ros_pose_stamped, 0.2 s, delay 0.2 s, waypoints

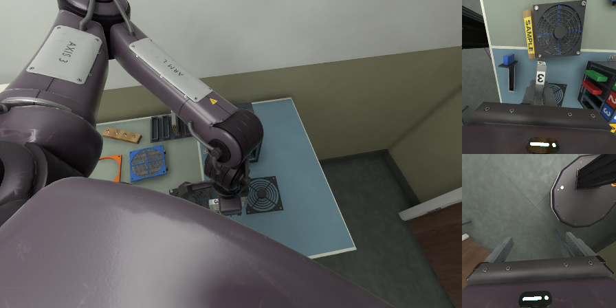R 64 -367 770, 0 0 -100, 0 100 0, 110. L 266 124 937, 1 0 -100, 81 58 1, 15. Base. Head 29 60. Camera 111 32 1502, 44 24 -87, 48 -88 0
right_pose: {position: {x: 0.0638, y: -0.3675, z: 0.7701}, orientation: {x: 0.000, y: -1.000, z: 0.001, w: 0.001}}
right_gripper: {position: 0.1100}
left_pose: {position: {x: 0.2660, y: 0.1241, z: 0.9370}, orientation: {x: 0.457, y: 0.889, z: 0.003, w: 0.002}}
left_gripper: {position: 0.0146}
base: {forward: 0.0000, left: 0.0000, turn_left: 0.000}
head: {pan: 0.498, tilt: 1.045}

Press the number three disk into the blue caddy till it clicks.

right_pose: {position: {x: 0.0636, y: -0.3677, z: 0.7698}, orientation: {x: 0.000, y: -1.000, z: 0.000, w: 0.001}}
left_pose: {position: {x: 0.2496, y: 0.0691, z: 0.9419}, orientation: {x: 0.484, y: 0.875, z: -0.001, w: -0.001}}
left_gripper: {position: 0.0002}
base: {forward: -0.0003, left: -0.0002, turn_left: 0.000}
